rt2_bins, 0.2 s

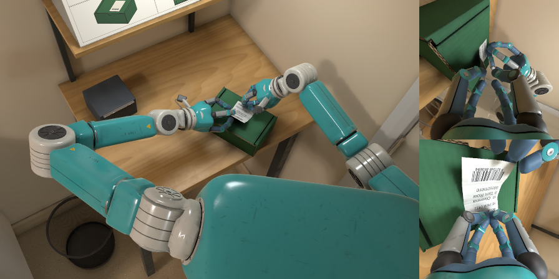R 535 114 939, 12 55 -83, 94 21 27, 2, tips 0 -7 122, 7 0 123, 0 8 123, -7 0 122. L 465 169 974, 49 -79 -37, 82 29 49, 19, tips 0 15 123, 16 0 123, 0 -18 124, -15 0 123. Base. Camera -240 206 2031, 50 0 -87, 11 -99 6

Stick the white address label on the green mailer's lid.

0 128 128 128 128 128 128 245 128 126 129 131 128 129 128 131 130 125 128 129 125 150 136 130 128 128 221 128 128 128 128 128 128 128 129 128 128 128 128 128 128 128
